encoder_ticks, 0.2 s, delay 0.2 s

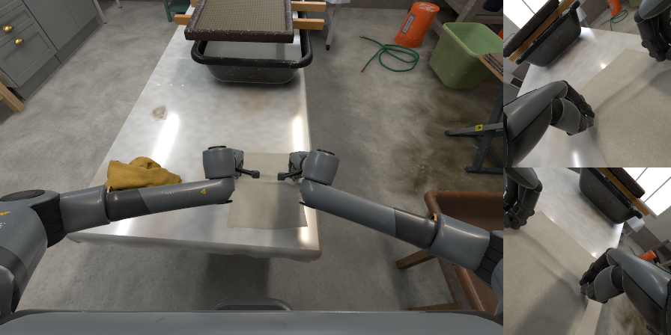R joints 25 49 -60 109 12 -61 70, 531 -139 761, -2 0 -100, 100 5 -2, 0, tips 16 42 123, 24 52 125, 6 51 125, -13 52 121. L joints 41 41 -75 103 15 -63 78, 539 49 760, -4 0 -100, -99 12 4, 0, tips 16 -42 123, 24 -53 125, 6 -51 124, -13 -51 121. Torso joints 650. Base. Head 0 55. Camera 122 0 1394, 57 0 -82, 0 -100 0
2331,2608,1360,3289,2183,1350,2839,0,16,42,123,24,52,125,6,51,125,-13,52,121,2510,2520,1192,3218,2222,1331,2933,0,16,-42,123,24,-53,125,6,-51,124,-13,-51,121,650,0,0,2048,2049,2673

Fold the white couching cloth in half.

2326,2611,1360,3292,2179,1352,2841,91,15,-12,122,28,102,125,6,104,126,-18,104,121,2506,2517,1190,3224,2214,1325,2938,92,15,12,122,29,-103,124,6,-104,125,-17,-101,123,650,0,0,2048,2050,2673
